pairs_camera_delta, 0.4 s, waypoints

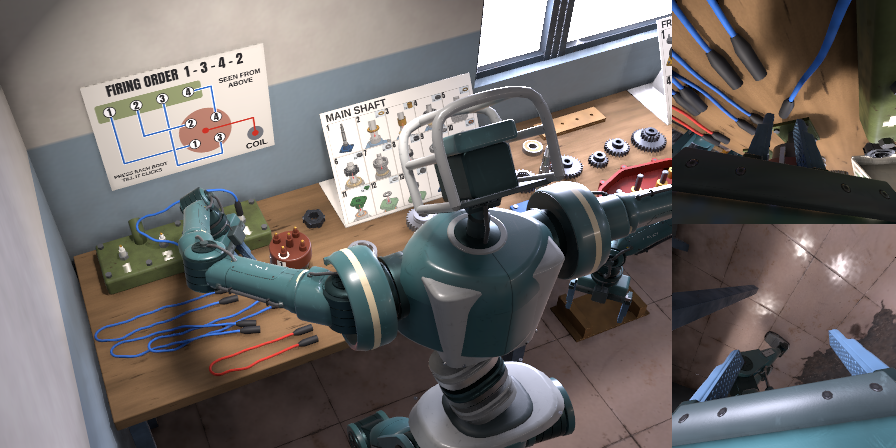R 621 206 1915, 4 71 70, 92 25 -30, 110. L -211 98 1909, 49 68 54, 26 -71 66, 26. Base. Camera 2211, -3 -71 -70

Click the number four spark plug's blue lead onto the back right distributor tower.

R: position x=+0 y=+0 z=+0 | L: position x=+15 y=+25 z=+25 rotation rx=-1.8 ry=-1.8 rz=+4.2
